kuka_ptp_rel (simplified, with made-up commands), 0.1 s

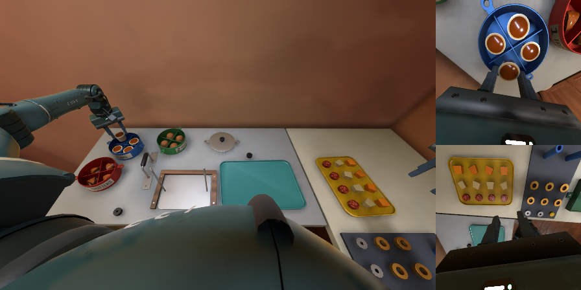R joints 72 79 -64 103 -91 99 80, 406 -432 236, 0 0 -100, -84 -55 0, 37. L joints 70 66 -85 50 -88 75 37, 457 607 78, 0 0 -100, -81 59 0, 42. Torso joints 488. Base. Head 16 49. Camera 105 21 563, 63 18 -75, 27 -96 0

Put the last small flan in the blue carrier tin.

L: PTP_REL {A1 -0.94, A2 -0.62, A3 0.03, A4 -1.06, A5 0.39, A6 -0.89, A7 -0.55}
L: GRIP(41.4)
